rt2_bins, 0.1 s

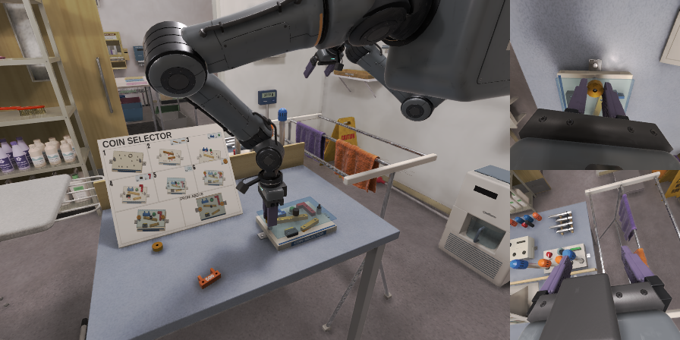R 608 -71 419, 70 0 -72, 0 -100 0, 94. L 218 339 62, 0 0 -100, 99 -14 0, 30. Base. Camera -359 627 547, 83 -35 -45, -39 -92 -2

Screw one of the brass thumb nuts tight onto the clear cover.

0 128 128 128 128 128 128 0 128 128 128 129 128 88 255 128 128 128
